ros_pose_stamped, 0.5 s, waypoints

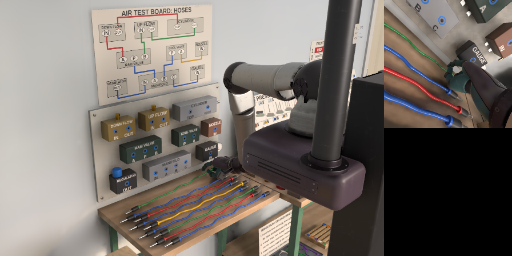R 612 -223 850, 40 -17 -90, 91 0 41, 0, tips 33 78 94, 29 110 121, 6 40 64, -10 38 59, -22 37 55. Base. Camera -405 790 1604, 71 -61 -35, -66 -75 0
pose: {position: {x: 0.6117, y: -0.2230, z: 0.8498}, orientation: {x: 0.701, y: 0.677, z: 0.086, w: 0.208}}
gripper: {position: 0.0000}
thumb: {thumb_x: 0.0329, thumb_y: 0.0781, thumb_z: 0.0941}
index: {index_x: 0.0288, index_y: 0.1099, index_z: 0.1210}
middle: {middle_x: 0.0056, middle_y: 0.0402, middle_z: 0.0637}
ring: {ring_x: -0.0098, ring_y: 0.0378, ring_z: 0.0588}
little: {little_x: -0.0220, little_y: 0.0373, little_z: 0.0548}
base: {forward: 0.0000, left: 0.0000, turn_left: 0.000}

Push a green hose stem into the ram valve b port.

pose: {position: {x: 0.6202, y: -0.2226, z: 0.8374}, orientation: {x: 0.701, y: 0.677, z: 0.086, w: 0.209}}
index: {index_x: 0.0288, index_y: 0.1098, index_z: 0.1211}
middle: {middle_x: 0.0056, middle_y: 0.0402, middle_z: 0.0636}
ring: {ring_x: -0.0099, ring_y: 0.0378, ring_z: 0.0587}
little: {little_x: -0.0218, little_y: 0.0368, little_z: 0.0552}
base: {forward: 0.0000, left: -0.0001, turn_left: 0.000}
